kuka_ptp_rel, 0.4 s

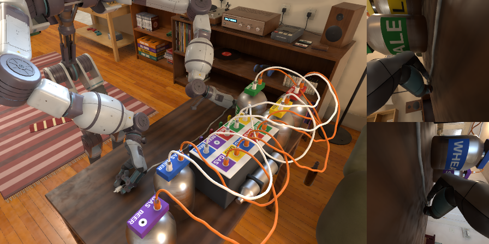R joints 102 30 -127 96 25 -101 77, 695 -303 14, -5 -84 -54, 99 -11 8, 7, tips 19 39 153, 23 79 155, 8 54 92. L joints 99 44 -123 95 12 -88 68, 724 432 15, 1 84 -54, -100 -4 -7, 8, tips 19 -38 153, 23 -78 155, 9 -54 93. Torso joints 478. Base. Camera 1249 -584 781, -51 59 -63, 76 65 -1

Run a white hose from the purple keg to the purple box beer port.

R: GRIP(0.0)
R: SET_thumb({thumb_x -0.6, thumb_y 5.0, thumb_z 0.3})
R: SET_index({index_x 0.5, index_y -4.9, index_z 0.8})
L: GRIP(0.0)
L: SET_thumb({thumb_x -0.5, thumb_y -3.0, thumb_z 0.4})
L: SET_index({index_x 0.1, index_y 4.5, index_z 0.6})
